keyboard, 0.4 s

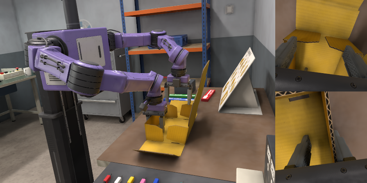R 41 428 897, -1 100 0, -92 -1 39, 44. L 158 349 1019, -6 100 2, 92 6 -38, 94. Base. Camera 443, -3 27 96, 100 9 0

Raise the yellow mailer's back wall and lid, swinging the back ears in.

L> f3
